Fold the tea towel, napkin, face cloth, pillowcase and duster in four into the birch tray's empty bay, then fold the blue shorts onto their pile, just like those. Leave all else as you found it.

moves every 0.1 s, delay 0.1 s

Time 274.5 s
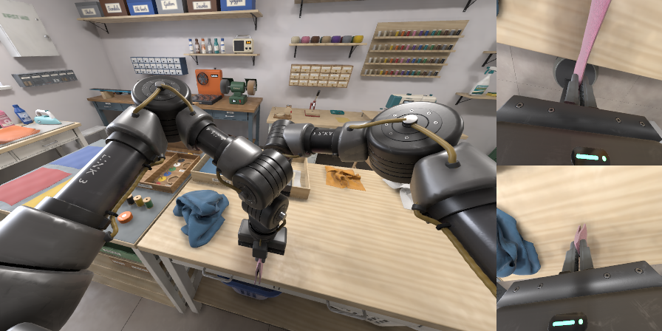C535 R522624353494600502597507475005e564536305 L509624305500600500597500476005e461530332

hold
R504503498501500502500 L504503498500500501500
R507507498501500504500 L507507497501500503500
R510510498501500506500 L510510497501500504500
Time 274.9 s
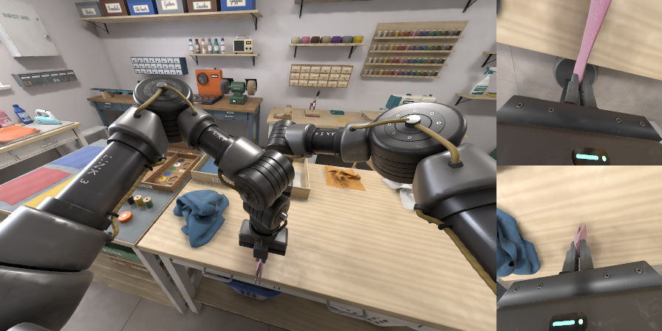C535 R523625353492600503597509476005e568536306 L511626305498600500597502476005e464530331

R511510498501500506500 L512509497501500504500
R512510496502500506500 L513509496501501503500
R512509496502500507500 L513510495501501503500
R514510496502500508500 L514510496501500504500
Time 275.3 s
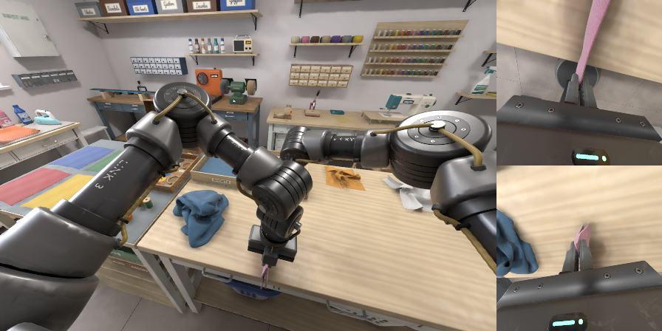C535 R527629352485599504596516476005e575539305 L515629303494600501597506476005e470532330

R516510497502500508500 L515510496501500504500
R516512497502500508500 L516512496501500504500
R515513496502500508500 L515514496501500503500
R514514496502500508500 L515515496501500502500
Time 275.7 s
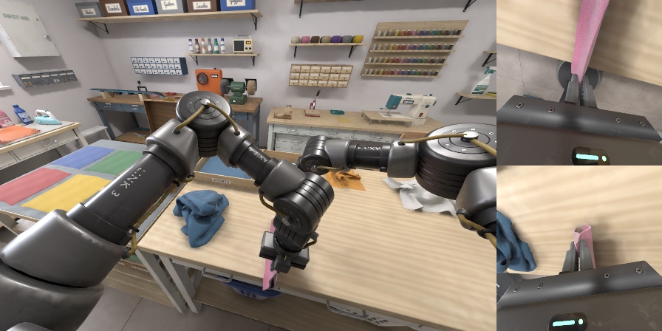C535 R533634350473596507593528477005e592545303 L521634302488599503596512476005e482537326

R515515496502500508500 L514514496501500502500
R514515497502500507500 L514515496501500502500
R513515497501500507500 L513515497501500503500
R512515497501500507500 L512515497
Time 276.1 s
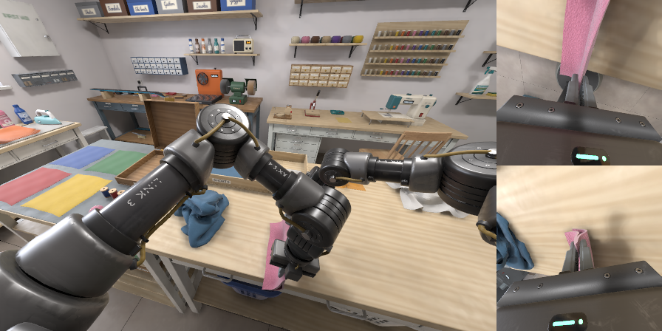C535 R538639349465593509590536477005e601550301 L526640300486599504596514476005e488540323

R512515497502500506500 L511515497500500502500
R510513498502500505500 L510514498
R509511498501500505500 L509512498
R507511498501500504500 L508510498
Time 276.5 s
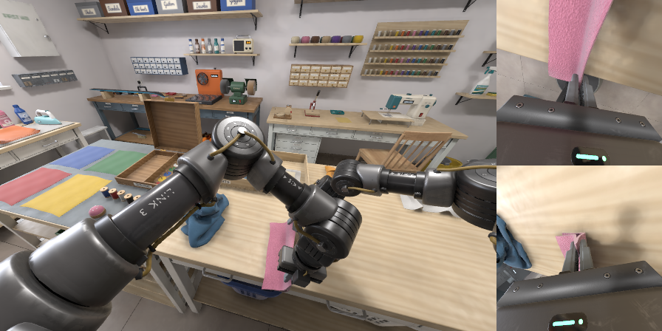C535 R543645348458590511587543478005e609556298 L531645300484599504596517476005e494545320

R507510498501500504500 L507509498
R504508498 L504506499
hold
L500501500500500500500
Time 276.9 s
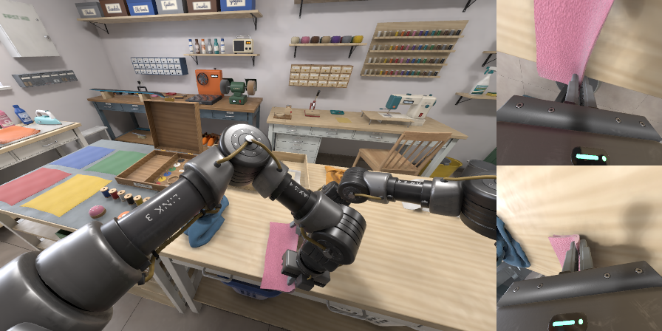C535 R545649347454588512585547479005e613560295 L533648299483599504596517476005e497548318

hold
hold
hold
hold
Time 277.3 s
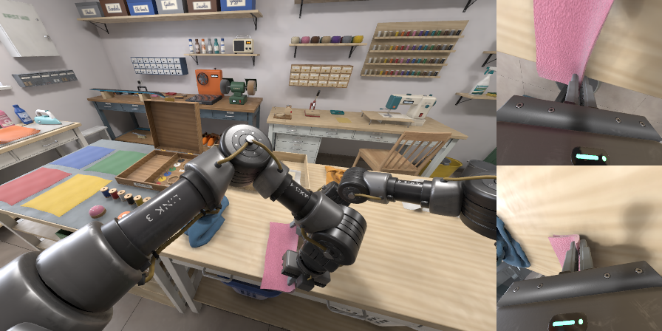C535 R545648347454588512586547479005e614560295 L533649299483599504596517476005e498549318

R500500501 L500500501
hold
hold
hold
R501499500500500500510 L501500500500500500510
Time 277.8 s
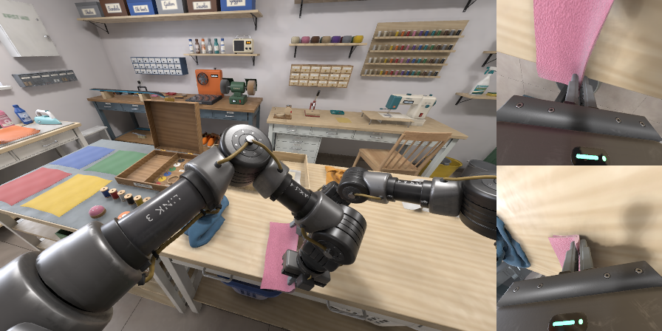C535 R545648347454588512586547479005e614560295 L533649299483599504596517476005e498549318

R502499499500500500514 L503499499500500500513
R504498499 L504499499
R504498499500500500521 L504498498500500500514
R504498499 L503498499
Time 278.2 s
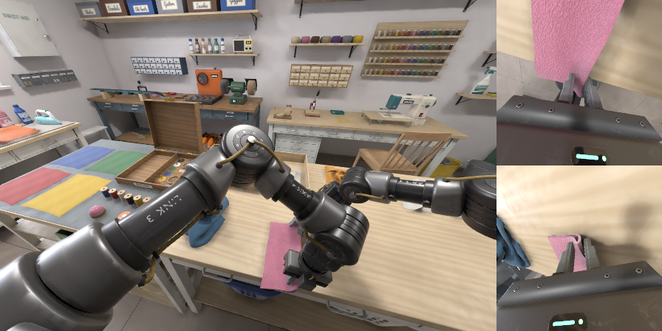C535 R546648347454588512586547479028e614560295 L535648299483598504596517476028e498548317

R503497499500500499500 L503496499
R502487499499500496500 L501487500500500499500
R500476500498500493500e488472505 L500476500500500498500
R498468501498500491500 L498469500500500497500
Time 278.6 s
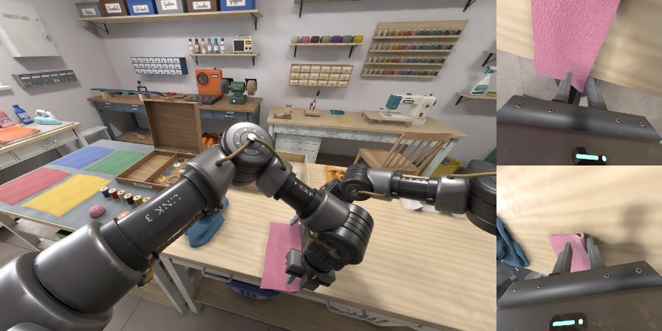C535 R547645347457590511587544479028e614558294 L535645298484599504596517476028e498547317

R498469500497501490505 L496469501499499497505e486475504
R501477497496506495500 L490476505498493495500
R505486495494511501508 L485484510497487493508
R509492495494514504500 L481490514497483491500
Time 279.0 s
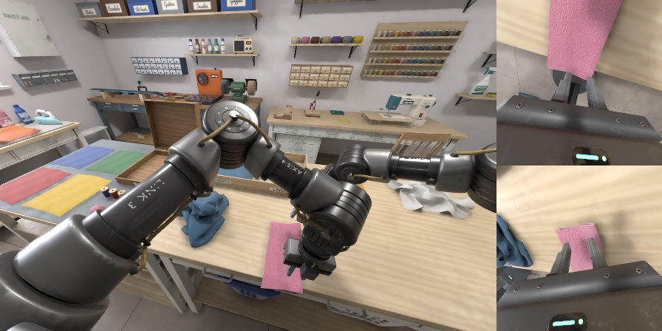C535 R548634346466594509589535472036e609546297 L533634300490599502598511482035e493538320

R508492496494515505500 L480490515497483491500
R508491494494515505500 L478490514497483491500
R507490493494515505505 L478489513497483491505
R508490493494515504500 L479489513497482491500
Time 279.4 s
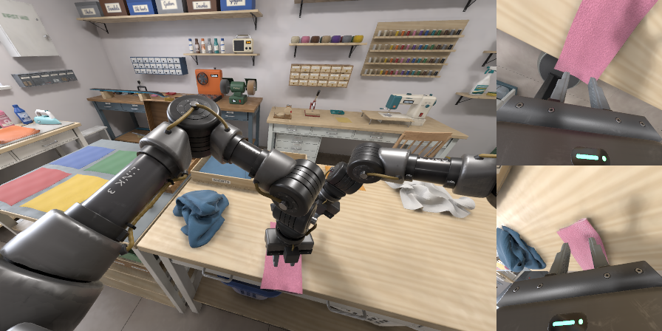C535 R551631344461592509579538452041e615547293 L525630305502600497600498505041e474538330

R507491494494515505503 L480489514498482491503
R508492495494515505500 L480490514498483491500
R508492494494515505503 L479490514497483491503
R508491494494515504500 L479489514497483491500
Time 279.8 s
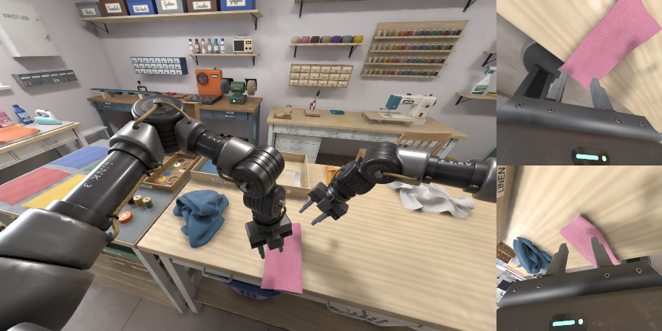C535 R554627342457590510564538434047e621548288 L517626311516599496595486529047e455539336

R507491494494515505503 L479489514497483491503
R507491494494515505500 L479489513497483491500
R507492494495514505500 L481490514498483491500e454502498
R502495496500515503500 L489495517502484490500e466504497
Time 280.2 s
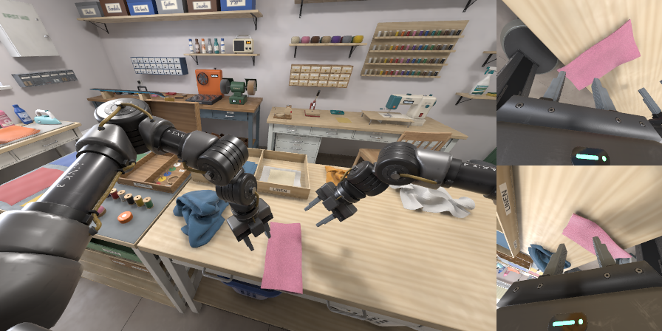C535 R557624339453588512546536419050e627549284 L509621317529596497583476551050e435540338

R497499497506516502503 L499500520506485490503
R493502497510516502500e513507488 L505504521508486490500
R494502497511516502500 L506504523509486490500
R493502497511516501500 L506504523509486490500
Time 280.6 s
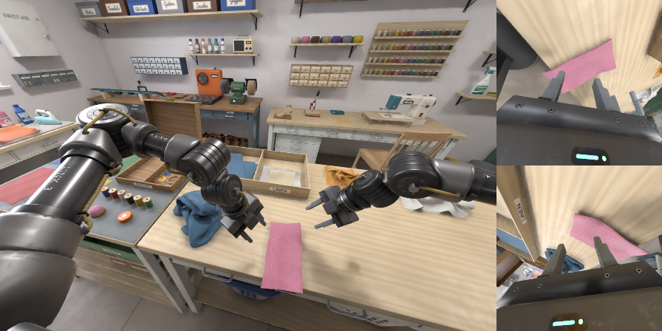C535 R555623338456584532524546414053e633552278 L508621326543589514564459566053e423544338

R492502497510517501504 L505504522509486490504
R492502497511517501500 L505504522509486490500
R493502497511516501500 L504504522509486490500
R493502497511516501500 L505504522509485490500
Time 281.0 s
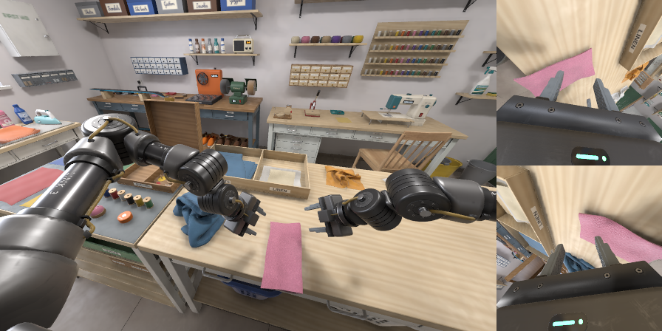C535 R553624337463578551506557418057e634554278 L510623334549581531546446570057e423549338

R493502498510516501503 L505504522508485490503
R493503498510517501500 L506504522508486490500
R494502498510516501500 L505504521509487490500
R495500498508510501500 L503503514506491493500
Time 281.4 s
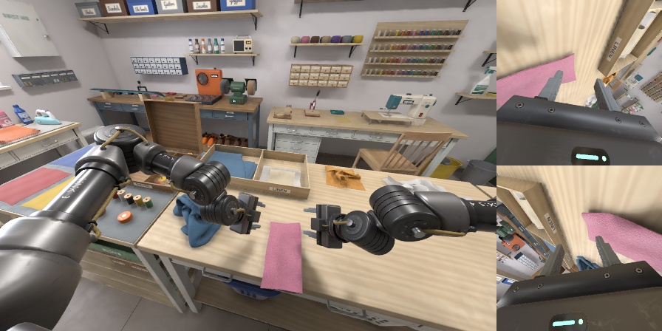C535 R550625336476569568488567427060e629557283 L512624343552570549524433570060e424555339

hold
hold
hold
hold
